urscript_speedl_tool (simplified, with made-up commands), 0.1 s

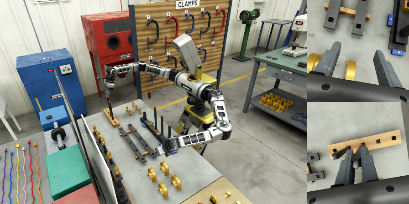R -409 776 1355, -29 94 -18, -51 0 86, 12. L 6 874 828, -32 79 53, 86 0 51, 55. Base. Camera 1019, -2 53 85, 100 4 0

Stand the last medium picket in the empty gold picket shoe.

right: speedl(in_tool([-0.115, -0.166, -0.092, 0.00, 0.00, 0.00]), a=5)
right: rq_move(255)
left: speedl(in_tool([0.000, 0.000, 0.000, 0.00, 0.00, 0.00]), a=5)
left: rq_move(127)
set_base([0.000, 0.000, 0.00])
